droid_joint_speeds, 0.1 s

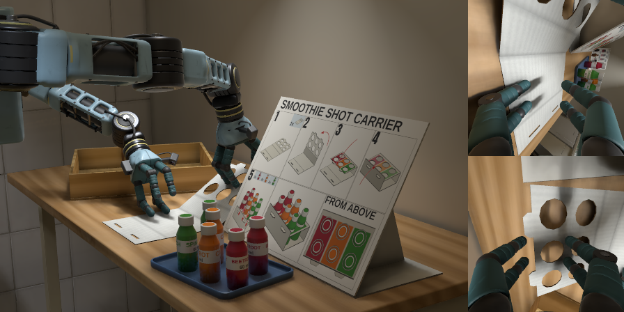R joints 84 -7 -102 38 -94 69 46, 619 14 81, 23 0 -97, -97 -2 -23, 56, tips 19 -36 131, 19 36 131, -19 35 131, -19 -36 131. L joints 63 52 -96 98 -53 35 -79, 434 62 37, 2 -80 -60, 0 -60 80, 45, tips 19 31 131, 19 -31 131, -19 -31 131, -19 31 131. Torso joints 802. Base. Camera -201 -1397 471, 48 85 -21, 87 -49 -3

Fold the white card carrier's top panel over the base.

[-0.03, 0.02, -0.02, 0.06, -0.02, -0.03, 0.05, 0.59, 0.000, 0.000, 0.000, 0.000, 0.000, 0.000, 0.000, 0.000, 0.000, 0.000, 0.000, 0.000, 0.00, 0.00, 0.00, 0.00, 0.00, 0.00, 0.00, 0.33, 0.000, 0.000, 0.000, 0.000, 0.000, 0.000, 0.000, 0.000, 0.000, 0.000, 0.000, 0.000, 0.000, 0.000, 0.000, 0.00]
